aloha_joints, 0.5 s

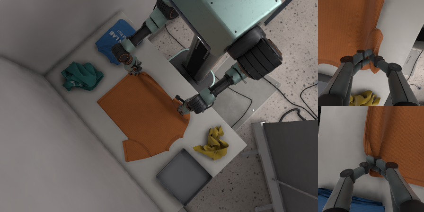R joints -9 -8 87 8 -87 -23, 329 -129 45, -15 28 -95, 93 37 -4, 0, tips 0 -1 143, 12 -4 145, -12 7 145. L joints -34 -1 116 8 -75 15, 261 194 96, 12 -14 -98, -95 -30 -7, 0, tips 0 4 146, 12 -5 147, -12 -9 146. Torso joints 930. Base. Camera 443 212 1322, -7 -8 -99, -79 61 0
[-0.593, -0.011, 2.028, 0.148, -1.309, 0.259, 0.00, 0.000, 0.004, 0.146, 0.012, -0.005, 0.147, -0.012, -0.009, 0.146, -0.150, -0.138, 1.522, 0.139, -1.523, -0.397, 0.00, 0.000, -0.001, 0.143, 0.012, -0.004, 0.145, -0.012, 0.007, 0.145, 0.930, 0.000, 0.000, 0.000]

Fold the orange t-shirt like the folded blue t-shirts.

[-0.443, 0.007, 2.004, 0.154, -1.453, 0.117, 0.00, 0.000, -0.025, 0.126, 0.012, 0.018, 0.134, -0.012, 0.014, 0.135, -0.119, -0.129, 1.518, 0.167, -1.531, -0.164, 0.00, 0.000, 0.021, 0.128, 0.012, -0.021, 0.134, -0.012, -0.012, 0.135, 0.930, 0.000, 0.000, 0.000]
